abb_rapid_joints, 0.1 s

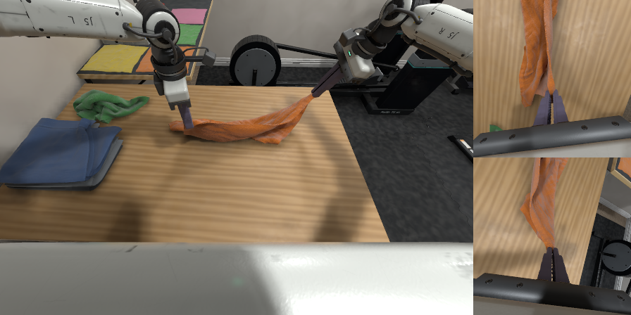R joints 88 40 -87 60 -81 72 -81, 651 -273 947, 24 27 -93, 95 12 28, 3. L joints 110 26 -119 88 -74 71 -19, 518 145 938, 5 3 -100, -96 -26 -6, 6. Torso joints 374. Base. Head 0 57. Camera 140 0 1329, 54 0 -84, 0 -100 0
T_ROB_R: MoveAbsJ [87.7,39.9,-87.5,59.5,-81.3,71.7,-81.1], vmax, fine, tool0;
T_ROB_R: g_MoveTo 3.3;
T_ROB_L: MoveAbsJ [109.5,26.1,-118.7,88.3,-74.4,71.2,-19.0], vmax, fine, tool0;
T_ROB_L: g_MoveTo 6.4;
Set_torso [373.7];
Set_base [0.0,0.0,0.0];
Set_head [0.0,57.2];

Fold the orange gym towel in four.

T_ROB_R: MoveAbsJ [90.8,42.5,-87.3,65.1,-82.1,73.5,-77.5], vmax, fine, tool0;
T_ROB_R: g_MoveTo 6.0;
T_ROB_L: MoveAbsJ [114.2,26.8,-118.5,91.1,-76.0,72.7,-18.2], vmax, fine, tool0;
T_ROB_L: g_MoveTo 7.7;
Set_base [-0.2,0.0,0.0];
Set_head [0.0,57.1];
